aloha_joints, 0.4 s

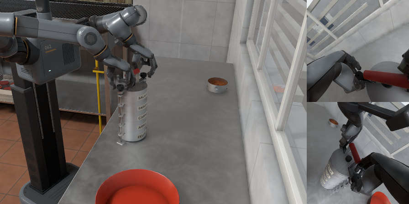R joints 129 76 -113 116 113 -41 16, 571 -110 270, 0 0 -100, 75 66 0, 32, tips 16 23 124, 26 71 124, 6 71 124, -13 40 66. L joints 101 45 -70 85 -111 105 -87, 578 38 271, 0 0 -100, -79 -61 0, 32, tips 17 -22 124, 26 -71 125, 6 -71 124, -13 -40 66. Torso joints 672. Base. Camera 1217 -935 764, -45 75 -47, 85 53 3
[1.770, 0.780, -1.223, 1.477, -1.930, 1.835, -1.527, 0.34, 0.017, -0.022, 0.124, 0.026, -0.071, 0.125, 0.006, -0.071, 0.124, -0.013, -0.040, 0.066, 2.246, 1.329, -1.978, 2.022, 1.966, -0.721, 0.272, 0.33, 0.016, 0.023, 0.124, 0.026, 0.071, 0.124, 0.006, 0.071, 0.124, -0.013, 0.040, 0.066, 0.672, 0.000, 0.000, 0.000]

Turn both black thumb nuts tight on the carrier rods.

[1.770, 0.775, -1.224, 1.472, -1.931, 1.833, -1.530, 0.34, 0.017, -0.022, 0.124, 0.026, -0.071, 0.125, 0.006, -0.071, 0.124, -0.013, -0.040, 0.066, 2.244, 1.331, -1.977, 2.020, 1.967, -0.723, 0.270, 0.33, 0.016, 0.023, 0.124, 0.025, 0.071, 0.124, 0.006, 0.071, 0.124, -0.013, 0.040, 0.066, 0.672, 0.000, 0.000, 0.000]
